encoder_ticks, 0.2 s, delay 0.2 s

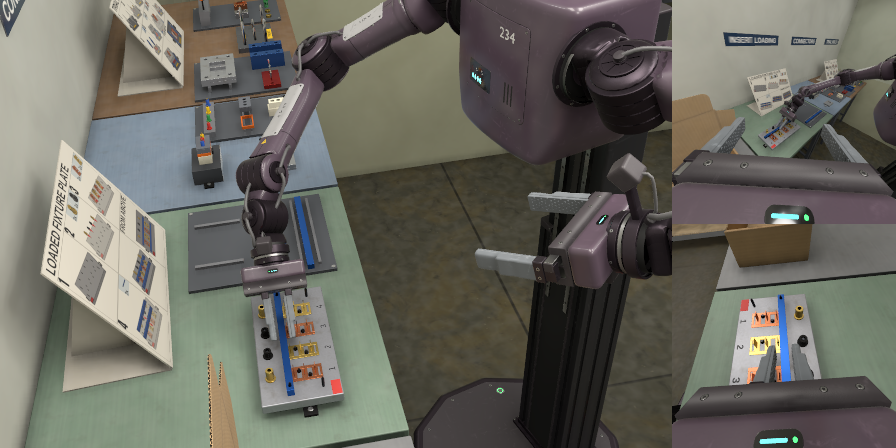R joints 52 35 -81 78 -34 7 -136, 539 -9 47, 19 71 -68, 96 -26 0, 22. L joints 61 130 -71 119 1 71 -94, 354 369 458, 43 -86 -29, -89 -45 3, 110. Torso joints 885. Base. Camera 781 919 991, -29 -74 -60, -91 41 -7
2644,2449,1131,2939,1657,2123,506,22,2743,3529,1237,3401,2061,2852,973,110,885,0,0,2048

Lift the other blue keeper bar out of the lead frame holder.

2663,2515,1142,3031,1617,2087,543,22,2744,3531,1238,3403,2061,2852,974,110,885,0,0,2048
